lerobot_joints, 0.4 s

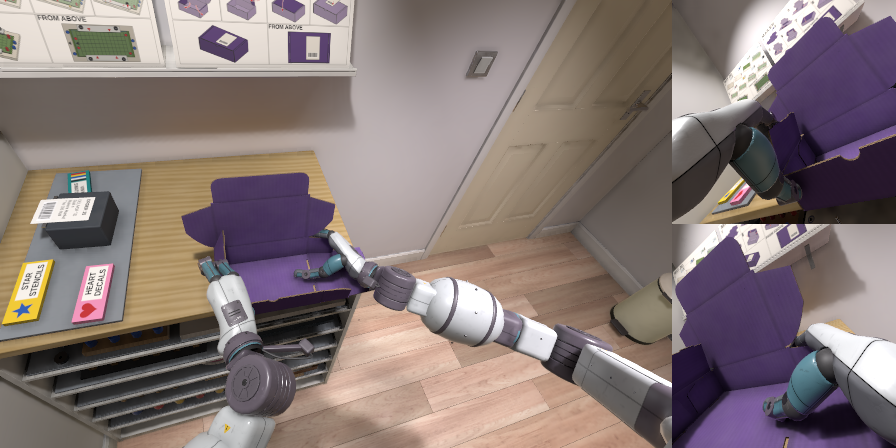R joints 50 37 -46 107 -7 -29 110, 777 -29 904, 45 77 -46, 89 -34 30, 73, tips 31 14 153, 30 105 154, 6 110 155. L joints 42 40 -34 127 -17 -64 57, 721 187 972, 66 6 -75, -75 -3 -67, 86, tips 21 -4 153, 30 -111 154, 6 -111 154. Torso joints 467. Base. Camera 330 243 1630, 52 -42 -74, -50 -86 14
{"right_j1.pos": 49.9, "right_j2.pos": 36.6, "right_j3.pos": -45.8, "right_j4.pos": 107.0, "right_j5.pos": -7.3, "right_j6.pos": -28.7, "right_j7.pos": 109.8, "right_grip.pos": 61, "right_thumb_x.pos": 30.9, "right_thumb_y.pos": 14.3, "right_thumb_z.pos": 153.3, "right_index_x.pos": 30.3, "right_index_y.pos": 105.1, "right_index_z.pos": 154.2, "right_middle_x.pos": 5.8, "right_middle_y.pos": 109.7, "right_middle_z.pos": 154.6, "left_j1.pos": 42.3, "left_j2.pos": 40.1, "left_j3.pos": -33.9, "left_j4.pos": 127.3, "left_j5.pos": -17.3, "left_j6.pos": -63.8, "left_j7.pos": 56.9, "left_grip.pos": 73, "left_thumb_x.pos": 20.8, "left_thumb_y.pos": -4.2, "left_thumb_z.pos": 153.2, "left_index_x.pos": 29.6, "left_index_y.pos": -110.7, "left_index_z.pos": 154.5, "left_middle_x.pos": 5.8, "left_middle_y.pos": -111.0, "left_middle_z.pos": 154.2, "t1.pos": 467.0, "forward.pos": 0.0, "left.pos": 0.0, "turn_left.pos": 0.0}

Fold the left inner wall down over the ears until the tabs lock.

{"right_j1.pos": 49.0, "right_j2.pos": 35.9, "right_j3.pos": -45.3, "right_j4.pos": 105.8, "right_j5.pos": -8.4, "right_j6.pos": -27.2, "right_j7.pos": 110.2, "right_grip.pos": 64, "right_thumb_x.pos": 21.1, "right_thumb_y.pos": 10.0, "right_thumb_z.pos": 153.1, "right_index_x.pos": 30.2, "right_index_y.pos": 104.8, "right_index_z.pos": 154.3, "right_middle_x.pos": 5.8, "right_middle_y.pos": 109.5, "right_middle_z.pos": 154.7, "left_j1.pos": 48.1, "left_j2.pos": 45.4, "left_j3.pos": -39.6, "left_j4.pos": 126.3, "left_j5.pos": -8.5, "left_j6.pos": -59.1, "left_j7.pos": 47.3, "left_grip.pos": 71, "left_thumb_x.pos": 21.8, "left_thumb_y.pos": -6.2, "left_thumb_z.pos": 153.2, "left_index_x.pos": 30.1, "left_index_y.pos": -110.6, "left_index_z.pos": 154.5, "left_middle_x.pos": 5.8, "left_middle_y.pos": -111.1, "left_middle_z.pos": 154.3, "t1.pos": 467.1, "forward.pos": 0.0, "left.pos": 0.1, "turn_left.pos": 0.0}
